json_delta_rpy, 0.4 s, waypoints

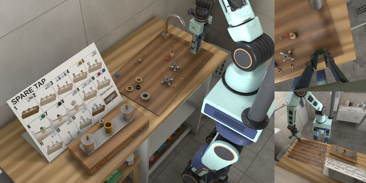R 346 -245 69, 1 0 -100, -14 -99 0, 19. Base. Camera -144 858 1126, 40 -51 -76, -79 -61 -1

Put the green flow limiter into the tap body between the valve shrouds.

{"arm": {"position": {"x": 18.2, "y": 145.4, "z": 33.3}, "rotation": {"roll": 0.2, "pitch": 0.3, "yaw": 0.0}, "grip": 0.07}, "base": {"forward": 0.0, "left": 0.2, "turn_left": 0.0}}
